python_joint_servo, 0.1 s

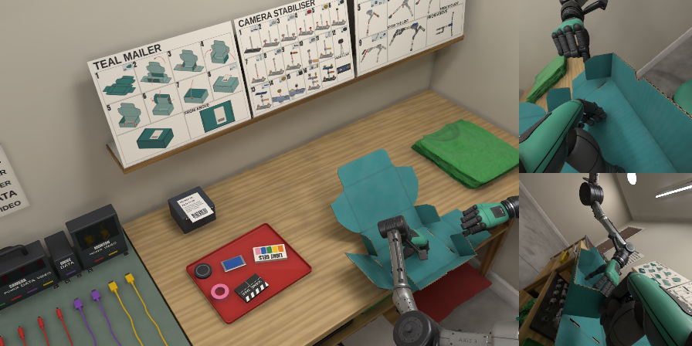R joints 5 46 -17 105 110 -48 -95, 443 -139 912, 42 47 -78, 4 85 53, 0, tips 22 44 80, 17 49 125, 6 44 74, -10 40 66, -22 38 60. L joints 48 23 -53 76 77 -71 -58, 488 25 858, 1 1 -100, 4 100 1, 84, tips 15 3 124, 21 -96 126, 4 -97 125, -12 -97 122, -27 -94 107. Torso joints 321. Base. Camera -29 888 2019, 63 -40 -66, -55 -83 -2
right.servo_j([0.079, 0.807, -0.293, 1.828, 1.927, -0.840, -1.650])
right.gripper.move(0.000)
right.move_thumb(0.022, 0.044, 0.080)
right.move_index(0.017, 0.049, 0.125)
right.move_middle(0.006, 0.044, 0.074)
right.move_ring(-0.010, 0.040, 0.066)
right.move_little(-0.022, 0.038, 0.060)
left.servo_j([0.844, 0.402, -0.928, 1.328, 1.350, -1.247, -1.021])
left.gripper.move(0.084)
left.move_thumb(0.015, 0.003, 0.124)
left.move_index(0.021, -0.096, 0.126)
left.move_middle(0.004, -0.097, 0.125)
left.move_ring(-0.012, -0.097, 0.122)
left.move_little(-0.027, -0.094, 0.107)
torso.move(0.321)
base.move(0.000, 0.000, 0.000)

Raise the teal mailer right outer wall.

right.servo_j([0.125, 0.907, -0.249, 1.802, 1.979, -0.958, -1.542])
right.move_thumb(0.022, 0.044, 0.081)
right.move_index(0.017, 0.048, 0.124)
right.move_ring(-0.010, 0.040, 0.067)
left.servo_j([0.849, 0.392, -0.941, 1.310, 1.337, -1.252, -1.016])
left.gripper.move(0.087)
left.move_thumb(0.015, 0.003, 0.125)
left.move_index(0.021, -0.097, 0.126)
left.move_middle(0.004, -0.101, 0.126)
left.move_ring(-0.012, -0.096, 0.122)
left.move_little(-0.028, -0.097, 0.106)
